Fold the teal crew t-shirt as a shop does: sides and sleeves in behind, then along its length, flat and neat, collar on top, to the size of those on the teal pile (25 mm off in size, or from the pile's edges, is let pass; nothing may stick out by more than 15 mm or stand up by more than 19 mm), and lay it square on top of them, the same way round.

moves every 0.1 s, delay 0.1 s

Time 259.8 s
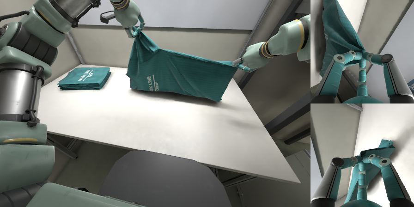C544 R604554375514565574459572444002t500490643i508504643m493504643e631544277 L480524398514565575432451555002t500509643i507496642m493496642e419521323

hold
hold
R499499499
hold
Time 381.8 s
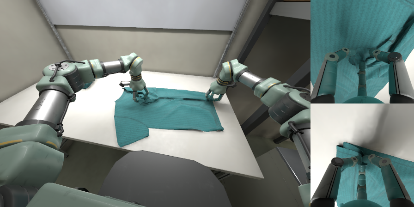C544 R596617383504598521457520412002t500490643i507503642m492504642e606556301 L477613380500600503438498579031t500524645i520489645m480489645e425548331

L507509495483498506500t500499500i499501500m501501500
L506511496482498506500t500502501i504498502m496498502
L504511497485499506500
L503508497489499504500
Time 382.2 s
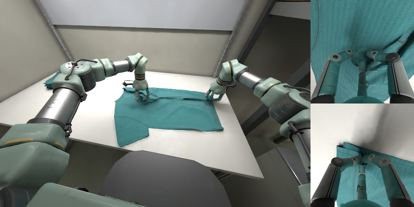C544 R596617383504598521457520412002t500490643i507503642m492504642e606556300 L479617378493598481436510576030t500524646i520489646m481489646e438549334

L501504498t500501501
hold
L499500498
hold
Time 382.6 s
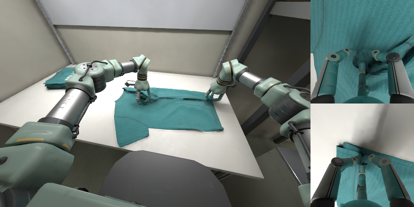C544 R596617383504598521457520412002t500490643i507503642m492504642e606556300 L479618378491597476436513576033t500525647i522488646m479488646e443550335

hold
Lm499499500
hold
Lm498499501
L499500498
L500501498
L500502498
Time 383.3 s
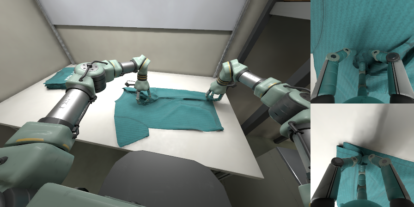C544 R596617383504598521457520412002t500490643i507503642m492504642e606556300 L479619377491597476436513576034t500525647i522488646m478487647e443550335

L500502499t500496499i496502499m504502499
L500502499t500490496i489506495m512507495
L499502498t500485494i482510491m518510491
L499501498t500488495m515509492
